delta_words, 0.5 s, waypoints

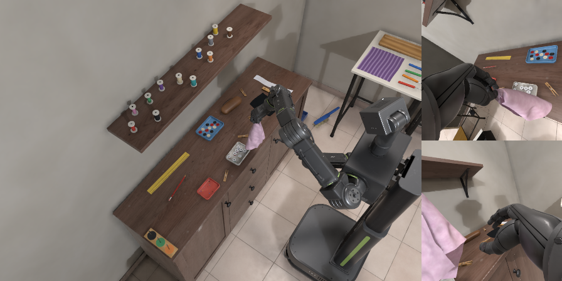R 271 1505 1020, -82 35 46, 34 -37 87, 40, tips 13 13 105, 20 65 105, 5 66 105, -8 34 56, -18 33 50. L 134 1361 1016, 0 100 1, 97 -1 23, 0, tips 14 -38 102, 20 -48 104, 5 -45 103, -9 -36 47, -18 -35 43. Base. Camera 1903, -6 83 55, 100 7 0

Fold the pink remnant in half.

R left 24 up 7 near 46 tipaway 5 cw 3 tipright 3 close 1t500500500i500500500r500501500l500500499 L right 7 up 3 near 31 ccw 21t501494498i499505498m500502499r500500500l501501500 B500500500
